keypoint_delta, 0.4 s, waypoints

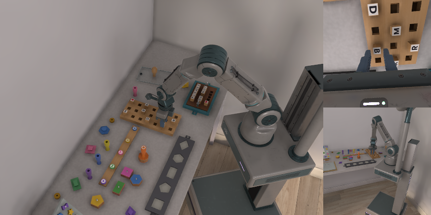R 75 1354 1082, 0 100 0, 36 0 93, 28. Base. Camera 1413, 4 75 66, 100 -5 0

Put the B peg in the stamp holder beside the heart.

R500516501500500499500500499 B500500500
